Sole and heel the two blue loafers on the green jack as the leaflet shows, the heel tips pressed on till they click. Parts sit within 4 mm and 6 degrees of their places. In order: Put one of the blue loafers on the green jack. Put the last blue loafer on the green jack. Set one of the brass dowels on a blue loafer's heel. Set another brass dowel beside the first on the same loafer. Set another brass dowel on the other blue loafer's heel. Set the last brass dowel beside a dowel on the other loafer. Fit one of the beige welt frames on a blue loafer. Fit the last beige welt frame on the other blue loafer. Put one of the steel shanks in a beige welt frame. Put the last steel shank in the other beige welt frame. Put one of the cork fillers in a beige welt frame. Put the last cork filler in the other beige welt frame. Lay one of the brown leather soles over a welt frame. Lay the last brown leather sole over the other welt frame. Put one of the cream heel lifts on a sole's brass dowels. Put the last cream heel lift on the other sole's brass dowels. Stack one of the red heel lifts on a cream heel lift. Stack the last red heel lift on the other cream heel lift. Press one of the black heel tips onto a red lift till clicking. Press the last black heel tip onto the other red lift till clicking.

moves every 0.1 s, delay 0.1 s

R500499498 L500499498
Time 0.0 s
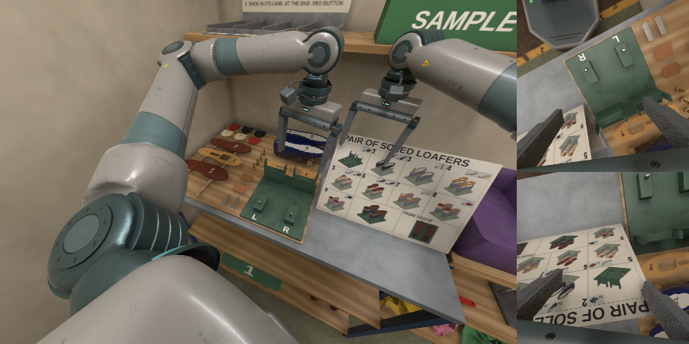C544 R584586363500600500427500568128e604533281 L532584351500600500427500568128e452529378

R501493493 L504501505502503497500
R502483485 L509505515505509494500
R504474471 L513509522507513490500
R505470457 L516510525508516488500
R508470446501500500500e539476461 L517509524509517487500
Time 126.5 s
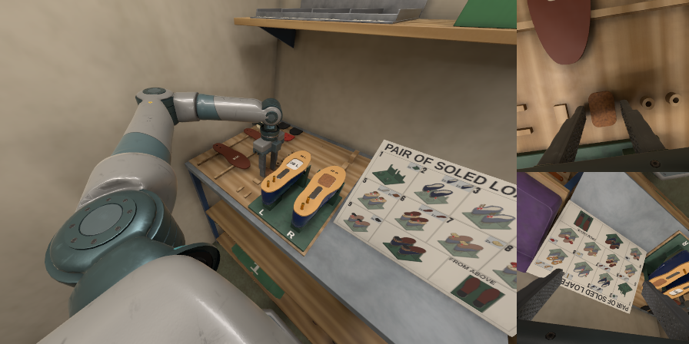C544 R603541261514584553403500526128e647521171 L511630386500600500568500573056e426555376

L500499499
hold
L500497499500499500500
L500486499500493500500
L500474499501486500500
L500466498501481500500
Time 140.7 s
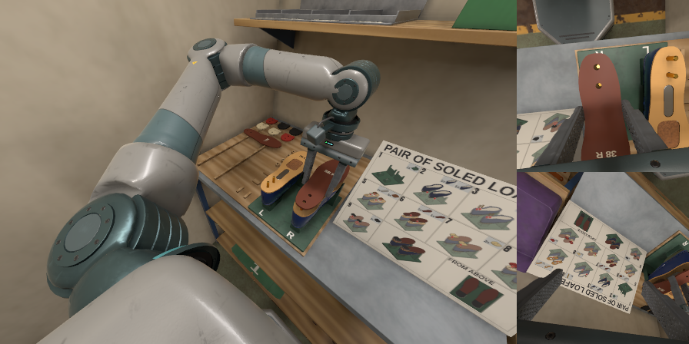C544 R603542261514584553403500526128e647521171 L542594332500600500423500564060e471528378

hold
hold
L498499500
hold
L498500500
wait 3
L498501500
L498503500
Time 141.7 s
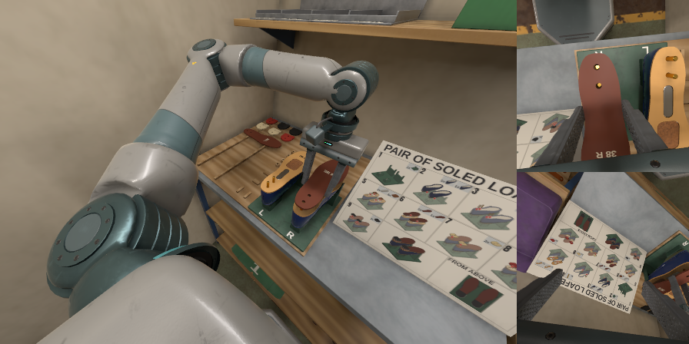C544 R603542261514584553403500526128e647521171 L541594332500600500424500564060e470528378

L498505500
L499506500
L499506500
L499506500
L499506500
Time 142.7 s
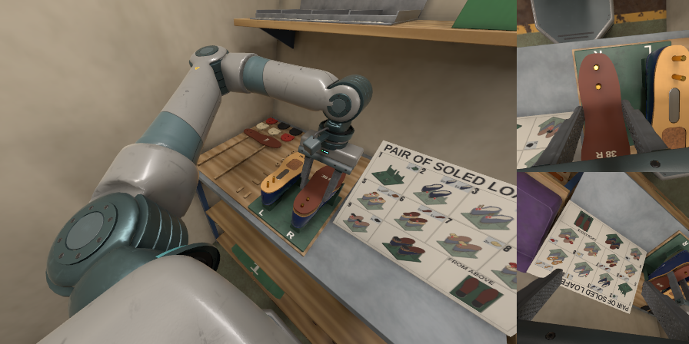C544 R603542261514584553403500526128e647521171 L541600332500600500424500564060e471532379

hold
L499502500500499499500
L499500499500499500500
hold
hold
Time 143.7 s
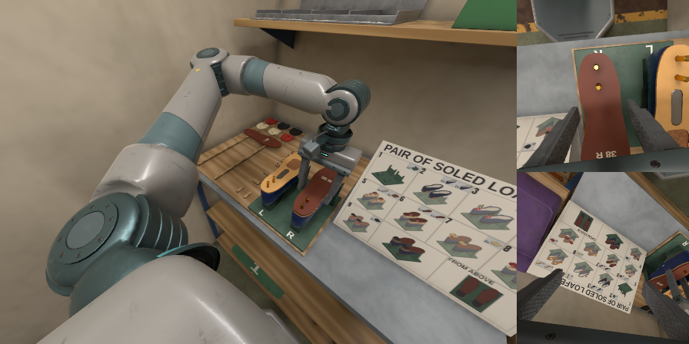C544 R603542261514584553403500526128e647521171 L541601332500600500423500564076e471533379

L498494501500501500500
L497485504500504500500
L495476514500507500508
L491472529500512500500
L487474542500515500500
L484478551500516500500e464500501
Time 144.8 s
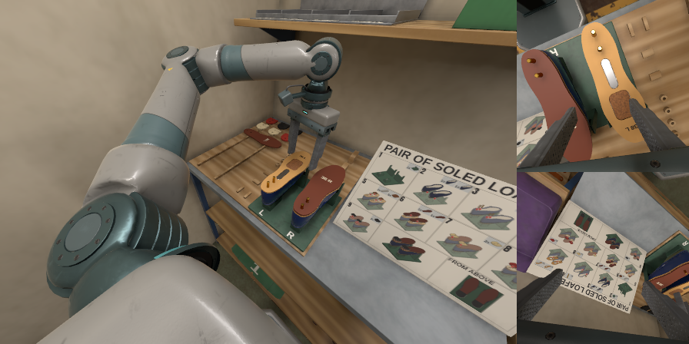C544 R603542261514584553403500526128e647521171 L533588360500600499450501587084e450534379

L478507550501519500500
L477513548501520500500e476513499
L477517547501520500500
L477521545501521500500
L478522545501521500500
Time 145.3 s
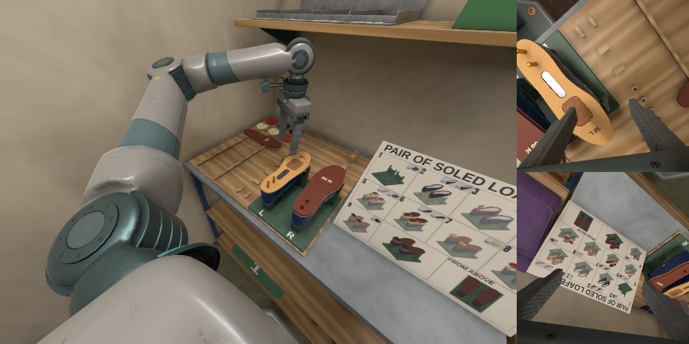C544 R603542261514584553403500526128e647521171 L525592379500600499474501596084e441538379

L479522545501521500500
L480520546501520500500
L481519546501520500500
L482517546501520500500
L482516547501520500500e498507500
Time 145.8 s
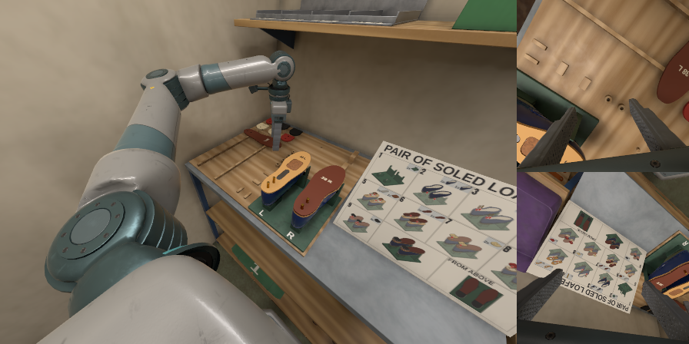C544 R603542261514584553403500526128e647521171 L516602401500600499507501600084e434546378

L483514547501520500500e502505501
L483513548501519500500e504504501
L484512548501519500500e508505502
L484512548501519500500e512505503
L484512548501519500500e514505503
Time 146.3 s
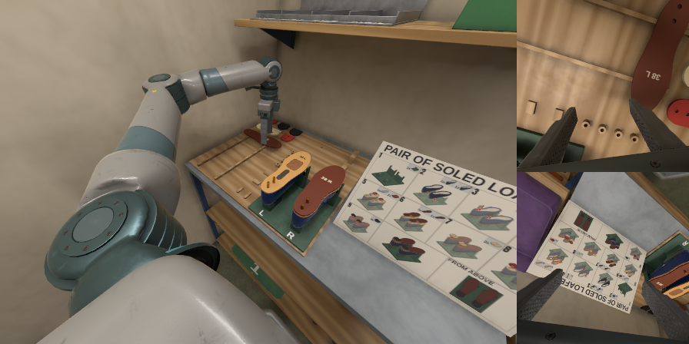C544 R603542261514584553403500526128e647521171 L509608421500600499534501594084e436548379

L484512548501518500500e520504505
L485512548501517500500
L485512548501516500500
L486511547501516500500
L487511545501514500500
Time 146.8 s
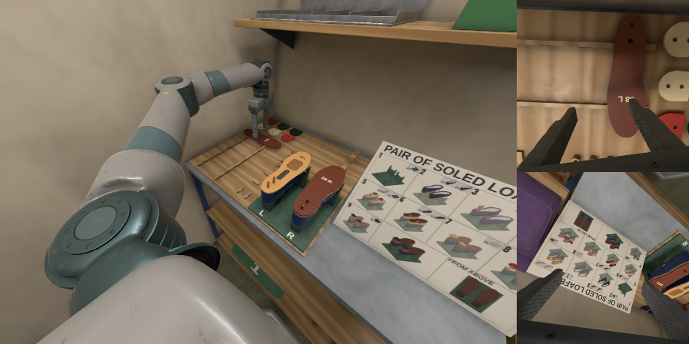C544 R603542261514584553403500526128e647521171 L502614442500600499557501582084e445550380

L488511542501513500500
L490512536502511500500
L492512527502509500500
L495510517502506500500
L498506508
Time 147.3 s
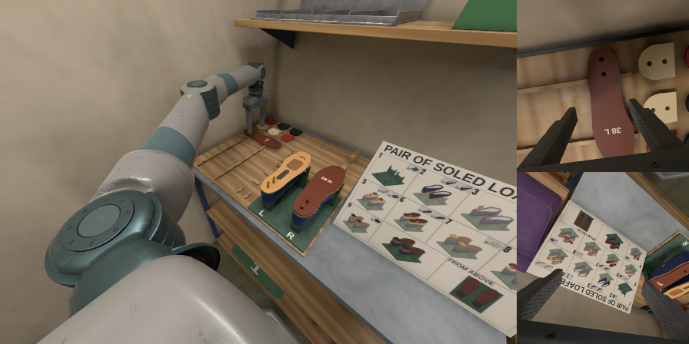C544 R603542261514584552403500526128e647521171 L497619457500600499570501572084e458552381

hold
hold
hold
hold
hold
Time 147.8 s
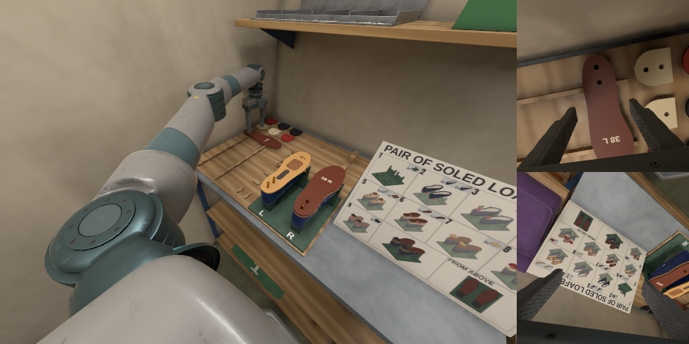C544 R603542261514584552403500526128e647521171 L497621460500600500571500570084e462553381

L500498498
L501498497
hold
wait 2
L499506498
L499514498
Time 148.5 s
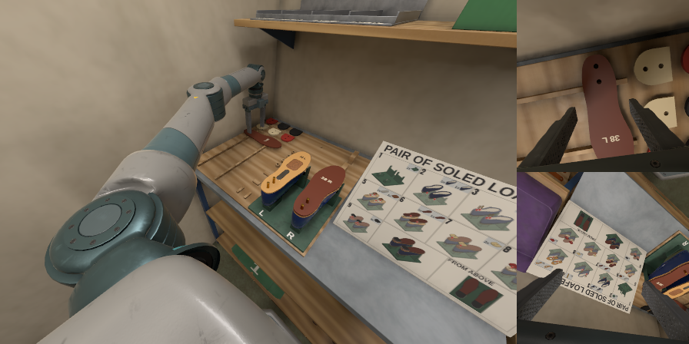C544 R603542261514584552403500526128e647521171 L497621459500600500571500570084e461554382

L499521498
L499522498
L500518498
L499514498
hold
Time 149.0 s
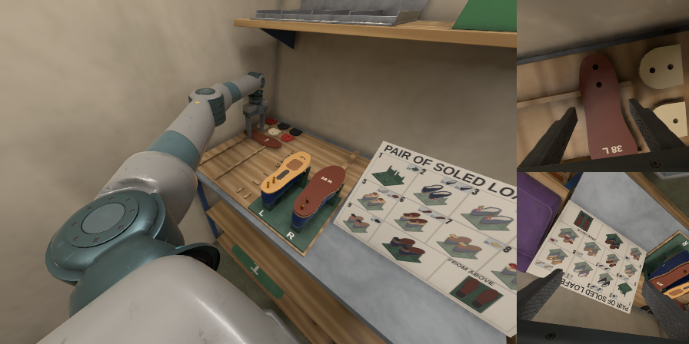C544 R603542261514584552403500526128e647521171 L497629459500600500571500570084e461557381

hold
hold
L500499498500500500471
hold
hold
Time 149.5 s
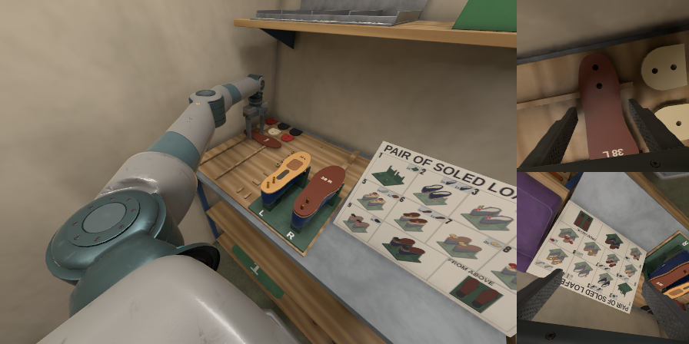C544 R603542261514584552403500526128e647521171 L497631459500600500571500570060e461559381

hold
L500497498
L501487494500497500500
L503476488500494500500e486486501
L506467477500490500500
L508465467500487500500
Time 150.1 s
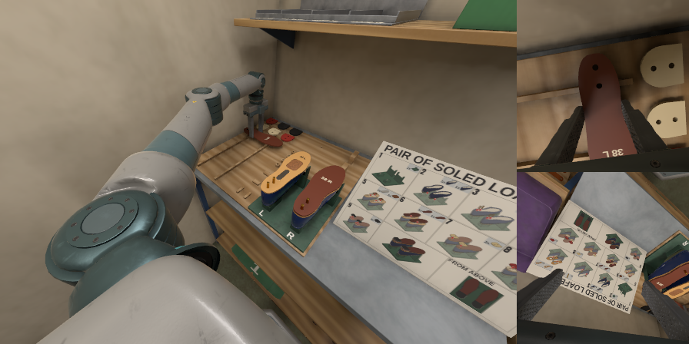C544 R603542260514584552403500526128e647521171 L498625456500600501567500574060e456555381

L510466460499485499500
L511468457499483499500
L512470455499482499500
L513472454499481500500
L512473453499480500500e483489497
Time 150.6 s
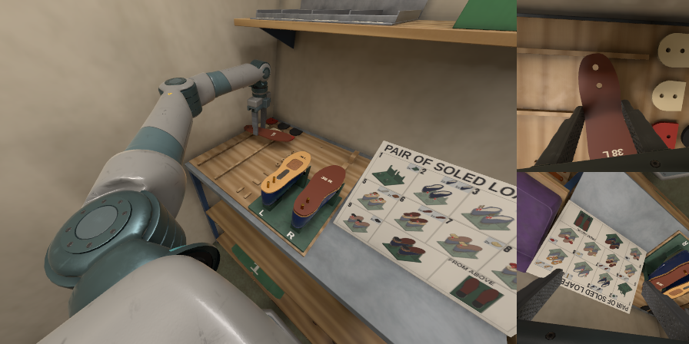C544 R603542261514584552403500526128e647521171 L503613441500600501550499587060e443550380

L512473452499480500500e484489496
L511474452499479499500e485489496
L510475451499479499500
L509476451499478500500
L507476451499478500500
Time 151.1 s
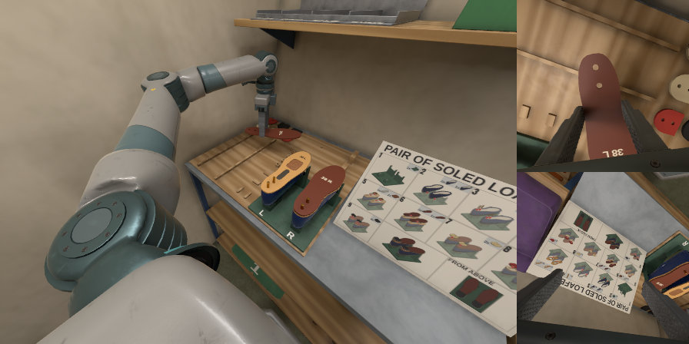C544 R603542261514584552403500526128e647521171 L508602420500600501519499598060e433545378

L506478450499478500500
L504479450499478499500
L503481449499478500500
L503484448499478500500
L505486448499479500500e497491498
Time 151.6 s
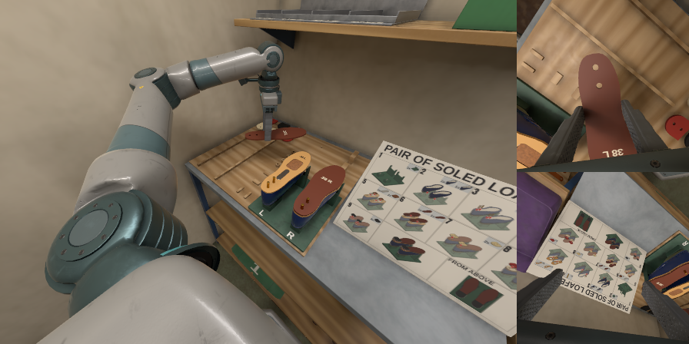C544 R603542261514584552403500526128e647521171 L510594399500600501487499599060e429543376

L507488448499479499500
L508490447499479499500
L510491447499479500500
L511492447499480500500
L513493447499481500500
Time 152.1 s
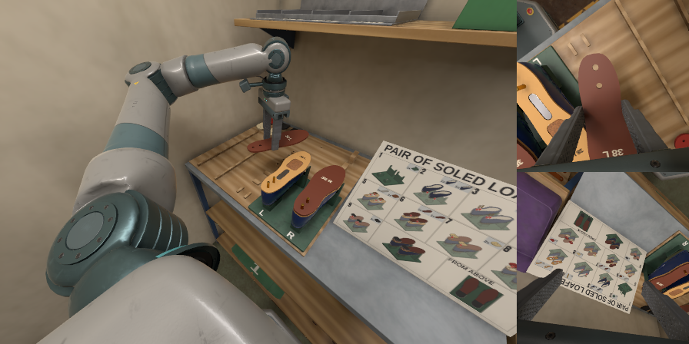C544 R603542261514584552403500526128e647521171 L513590377500600501457499590060e430539376

L515494446499481499500
L515496446499482499500e521487503
L514500449499483500500
L512505455499486500500
L509511467499489500500
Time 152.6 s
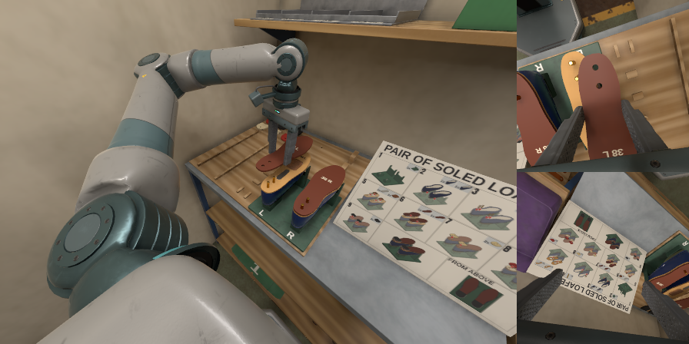C544 R603542261514584552403500526128e647521171 L518589358500600501437499578060e436535377

L505514480499492499500
L502511490
L500506496
L500501498500499500500
hold
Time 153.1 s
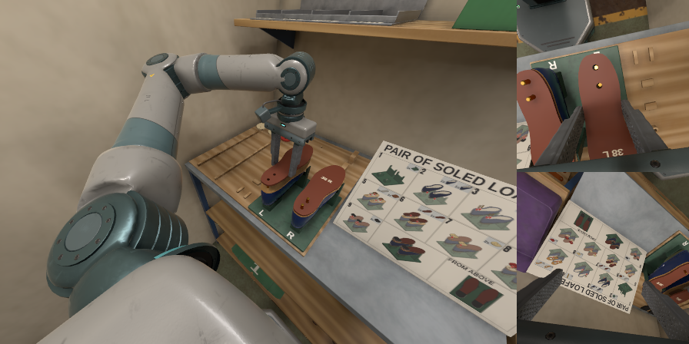C544 R603542261514584552403500526128e647521171 L520594351500600500431500572060e440536378

hold
hold
L499499500
hold
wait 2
L499500500
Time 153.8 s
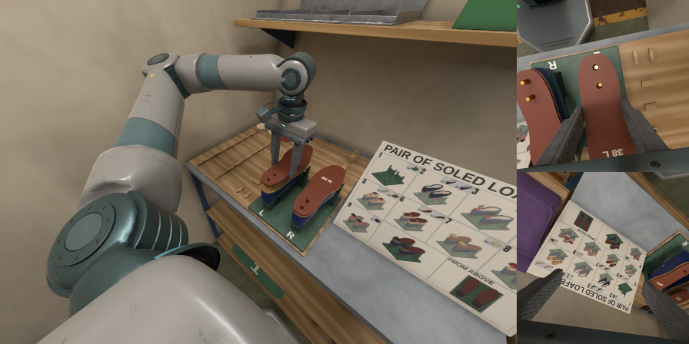C544 R603542261514584553403500526128e647521171 L520594351500600500430500572060e440536378

hold
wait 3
L499500500
L499501500500499500500
L499503500
L499505499
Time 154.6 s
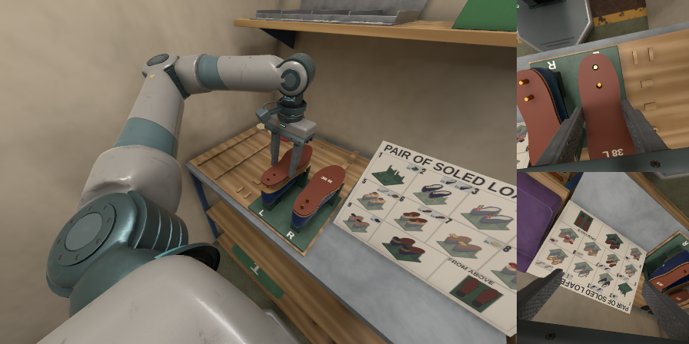C544 R603542261514584553403500526128e647521171 L520595352500600500430500571060e440536378

L499506499
L499506499
L499506499
L499506499
L499506499
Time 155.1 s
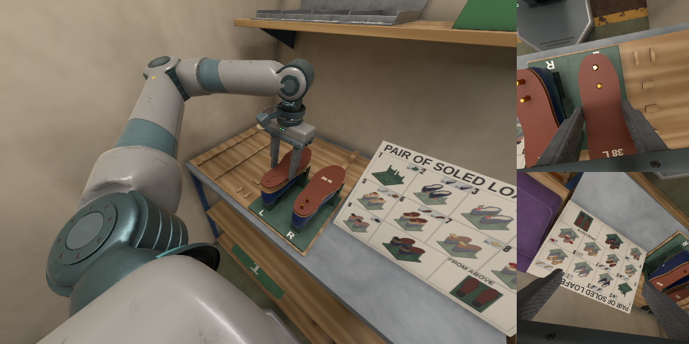C544 R603542261514584553403500526128e647521171 L520598352500600500430500571060e440538379

L499506499
L500506499
L500506499
L500505499
L499503499
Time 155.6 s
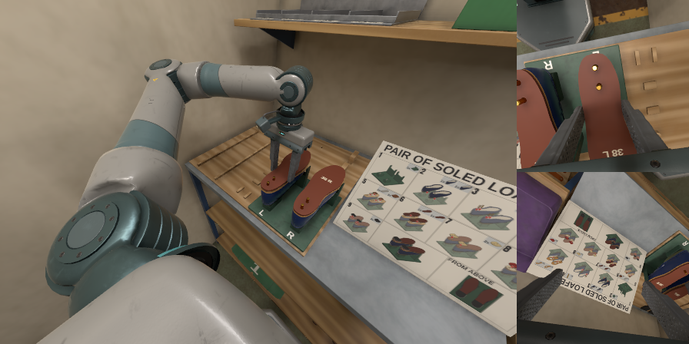C544 R603542261514584553403500526128e647521171 L520601351500600500430500571060e440539379

hold
hold
L499500500500500500516
hold
hold
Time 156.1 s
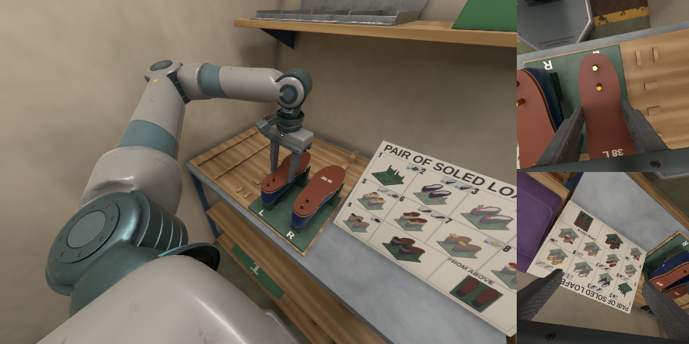C544 R603542261514584553403500526128e647521171 L520601352500600499430500571076e440540379

hold
L500498499501500500500
L501486502502497499500
L503472507503494498507
L508456517505489496500
L512448526507486495500e504473495
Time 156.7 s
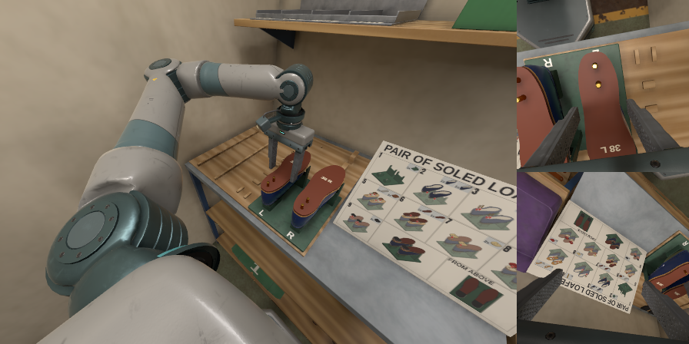C544 R603542261514584553403500526128e647521171 L521596353501600502427500568083e440536378

L516443534509483494500
L517442538510481494500
L516443539510481494500
L515445538510482494500
L512450533509485495500
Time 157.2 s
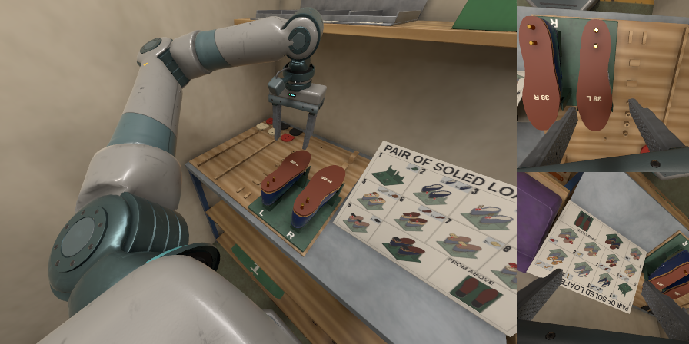C544 R603542261514584553403500526128e647521171 L528573368507599515412499547083e443525376

L511456528507488496500
L508465522505491497500
L507473517503494498500e507483495
L504483510e504485495
hold
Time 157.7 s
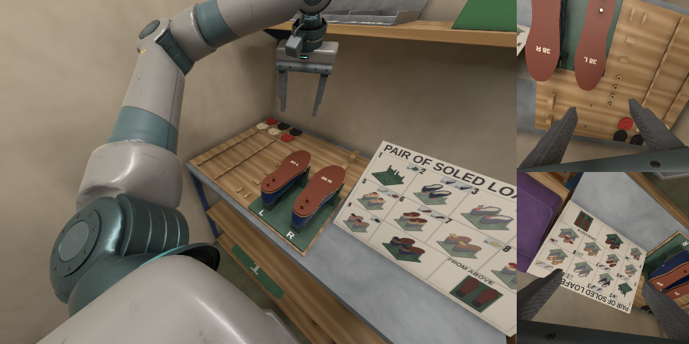C544 R603542261514584553403500526128e647521171 L532558378509597524406500534083e446519375

hold
L499499500501500500500
hold
hold
R499501499 L499501499
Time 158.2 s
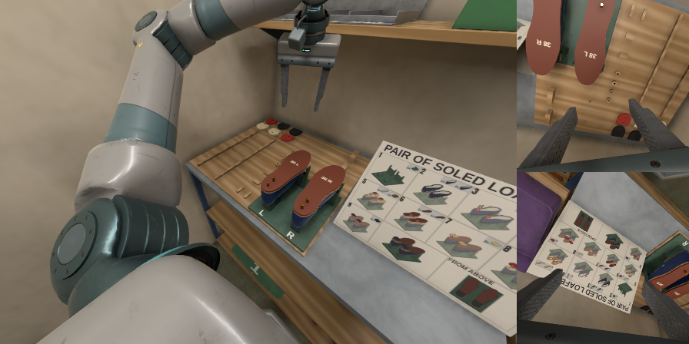C544 R603542261514584553403500526128e647521171 L532556380509596525406500533083e446516374

R499505499e501507501 L499505499e501507500
R499512499e500514501 L499513499e501514500
R499521499e500523501 L499521499e502523500
R499528499e501529501 L499528499e501528501
R499533499e502532500 L500532499e501531502
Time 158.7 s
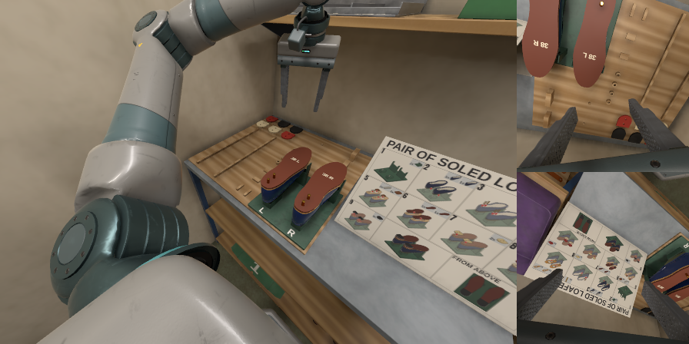C544 R603542261514584552403500526128e647521171 L532556380509596525406500533083e446517374

R499531499e501530500 L499531499e501529501
R499527499e501528500 L499528499e501528501
R499525499e500527501 L499525499e501526500
R499525499e500527501 L499525499e501527500
R499527500e500528501 L499526499e502528500
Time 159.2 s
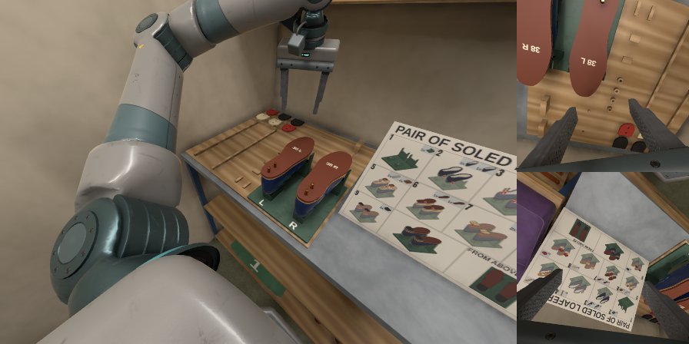C544 R603544261514584553403500526128e648522171 L532558380509596525406500533083e446517374

R499526500e500528501 L500526499e502529500
R499527499e501530501 L500527499e502529501
R499526499e501529501 L499526499e502528501
R499522499e500526502 L499522499e502525500
R499515499e500519502 L499515500e502519499
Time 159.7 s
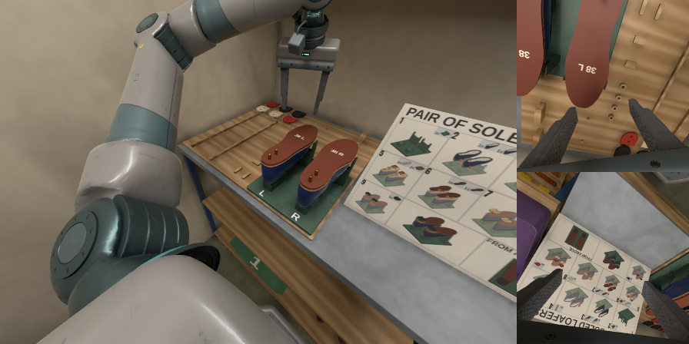C544 R603543261514584553403500526128e647522171 L532557379509596525406500533083e446517374

hold
hold
hold
hold
L499500499 B500503497
B498513489
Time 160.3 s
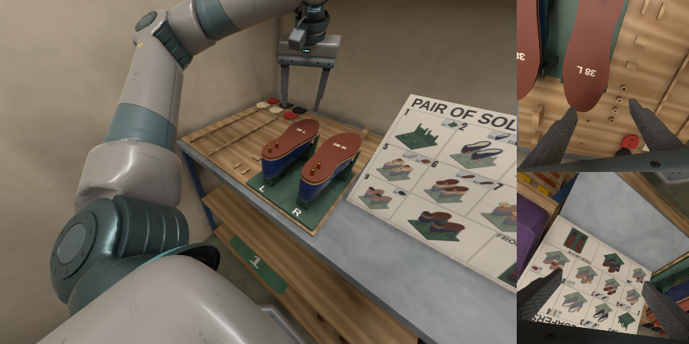C544 R603542261514584553403500526128e647521171 L532556380509596525406500533083e446516374

B497528476
B495543464
B495553456
B494557452
B495557452
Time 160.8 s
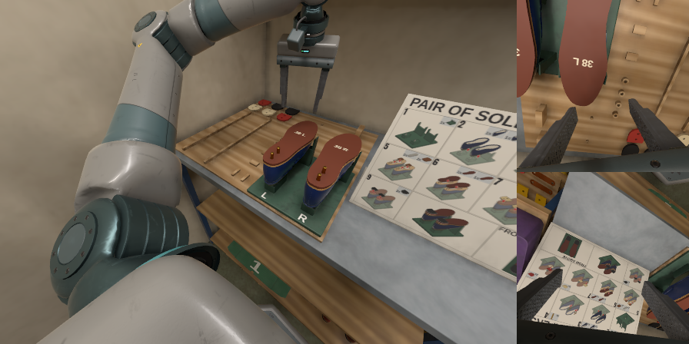C544 R602542261514584553403500526128e647521172 L532556380509596525406500533083e445517374

B495551456
B496540465
B497526477
R502500497
hold
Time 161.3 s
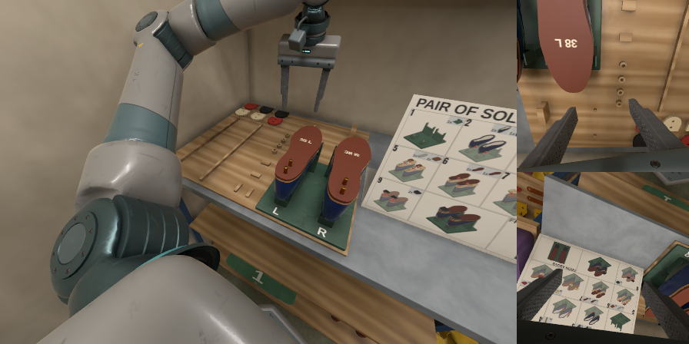C544 R603542260514584552403500526128e648522170 L533556379509596525406500533083e447516373

hold
hold
hold
hold
hold
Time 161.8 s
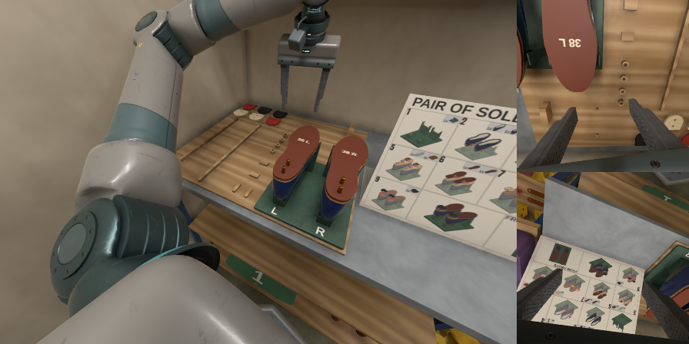C544 R603542261514584553403500526128e647521171 L532556380509596525406500533083e446517374

hold
hold
L494505512
L488512526
L481519543
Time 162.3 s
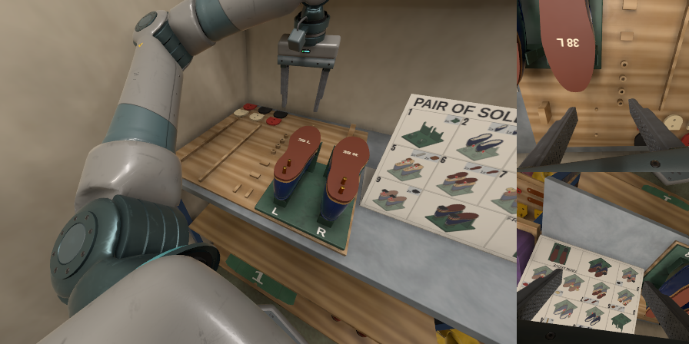C544 R603542261514584553403500526128e647521171 L531557382509596525406500533083e444518375

L477522552
L474522558499501500500
L473520559498503501500e482520502
L471519559496505502500e486515501
L471519559494507503500
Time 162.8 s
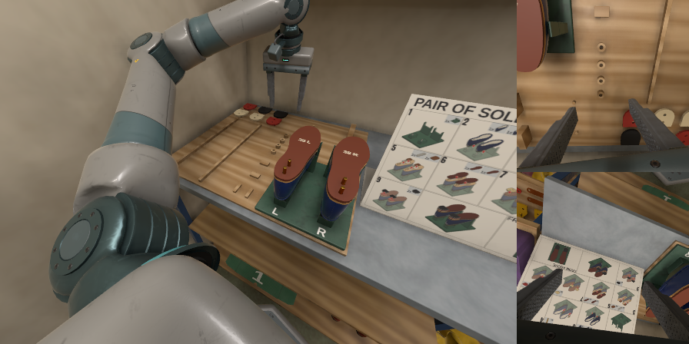C544 R603542261514584553403500526128e647521171 L523565401509597523406500534083e437526375

L471520558493508504500
L471521558492509504500
L470523557493508504500
L471525556494507503500
L472527554496505502500e519508506
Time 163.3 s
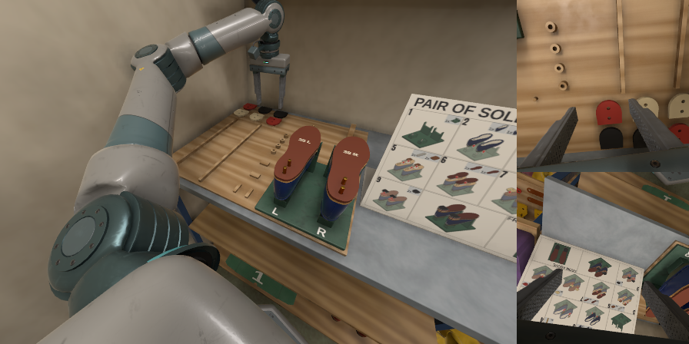C544 R603542261514584553403500526128e647521171 L510575429506599510411500546083e438533377

L474528551
L477528544501501501500
L482526536
L487523525
L492520516
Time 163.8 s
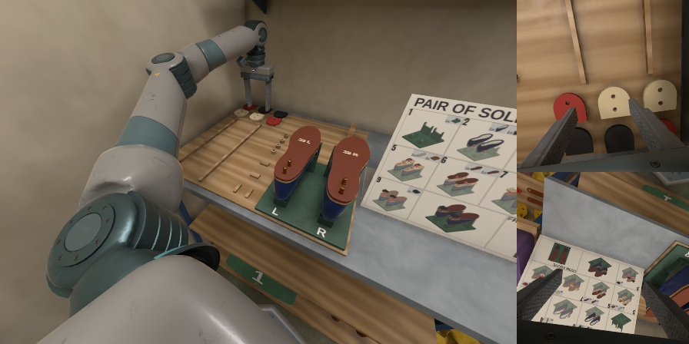C544 R603542261514584553403500526128e647521171 L500586447504600507413501549083e443536379

L495513508
hold
hold
hold
hold
hold
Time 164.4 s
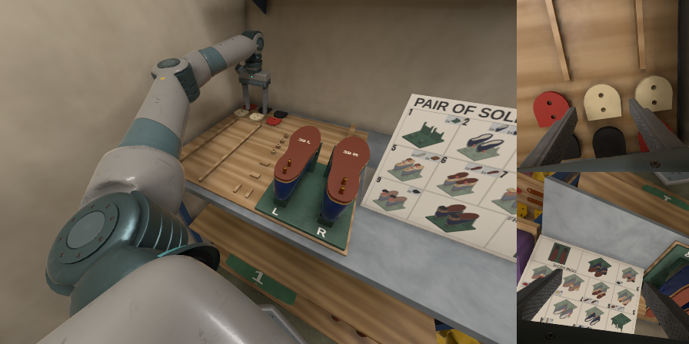C544 R603542261514584552403500526128e647521171 L498592452504600508413500549083e444538379

hold
L501498498
hold
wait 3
L499504499
L499510498
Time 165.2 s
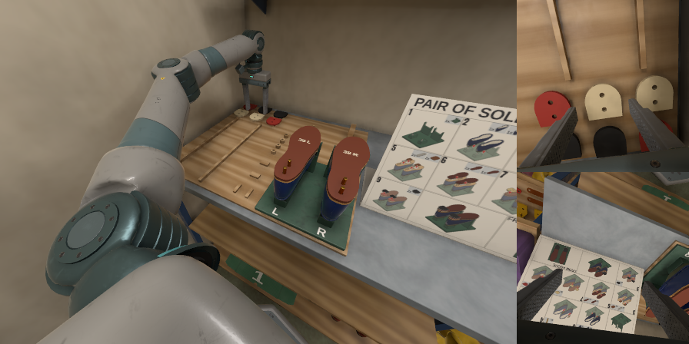C544 R603542261514584552403500526128e647521171 L499592451504600508413500549083e444539379

L499515498
L499516498
L499513499
L500510499
L500505499
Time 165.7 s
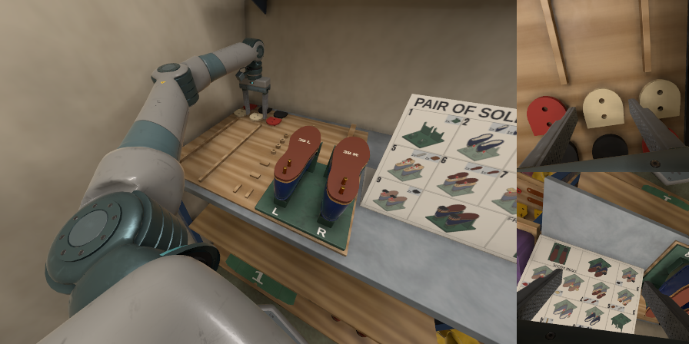C544 R603542261514584552403500526128e647521171 L498598451504600508413500548083e443542379

hold
hold
L500499499500500500476
hold
hold
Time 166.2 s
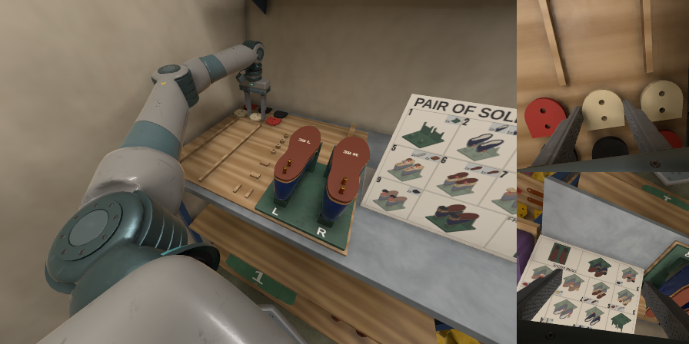C544 R603542261514584552403500526128e647521171 L498599451504600508413500548064e443542379

hold
L500497498
L501486494
L502473489e499486498
L506462475
L510459462
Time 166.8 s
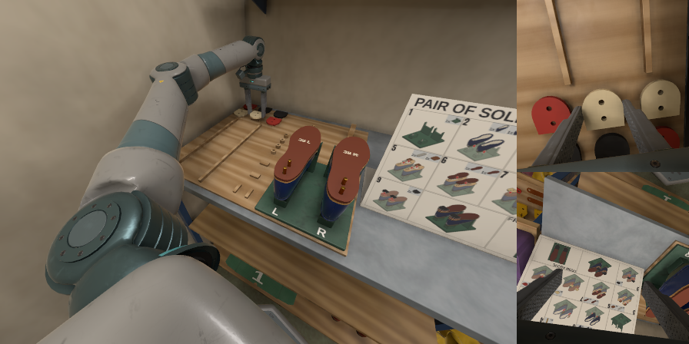C544 R603542261514584552403500526128e647521171 L499593448504600508413500548064e441539379

L514461450
L516464444
L517468440
L517471438e490488495
L517473437e492488495
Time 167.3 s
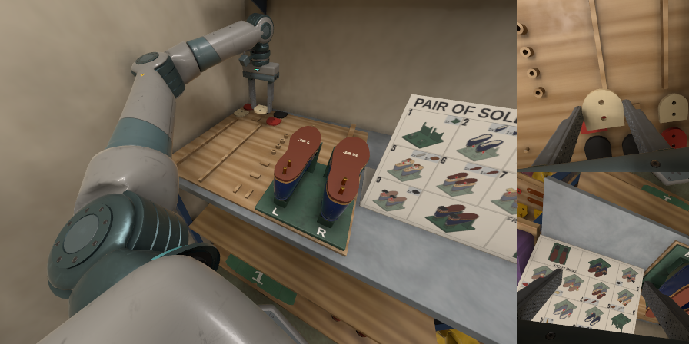C544 R603542261514584552403500526128e647522171 L506578426504600509413499548064e434534376

L517475436e495488496
L516476435e498489497
L516476435e500488497
L514479434
L511481433
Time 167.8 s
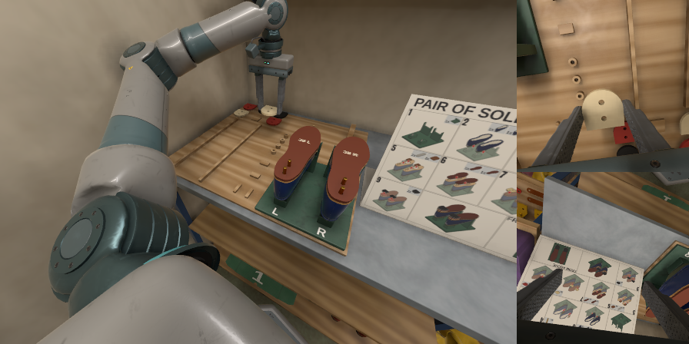C544 R603542261514584552403500526128e647521171 L512569402504600509413499548064e432530375

L507485431
L504487430
L502489430
L502490430e506484497
L502490430e509480496
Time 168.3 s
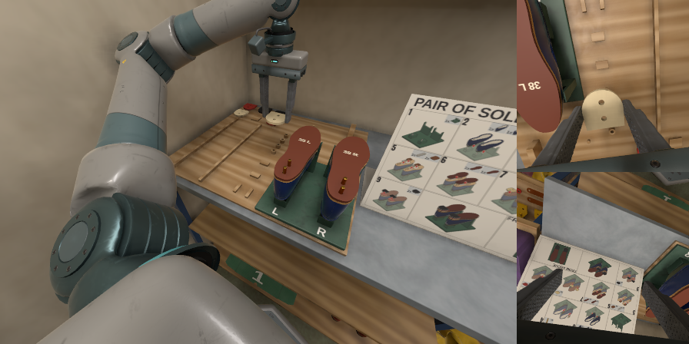C544 R603542261514584552403500526128e647521171 L515563371504600509413499548064e432524373

L503490430
L503490430
L503491430
L503492433
L503494437
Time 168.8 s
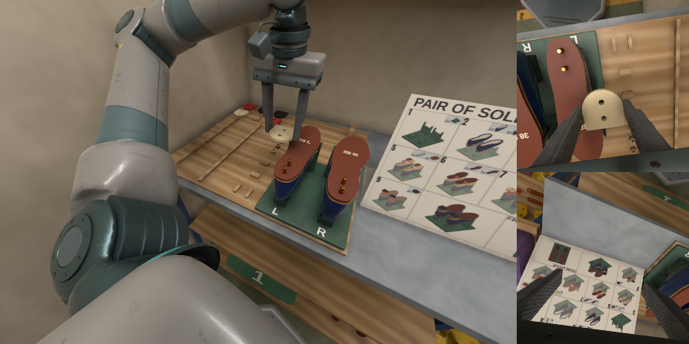C544 R603542261514584552403500526128e647521171 L516559343504600509413499548064e439514372

L503496444
L502500452
L501505466
L500509478
L500508489
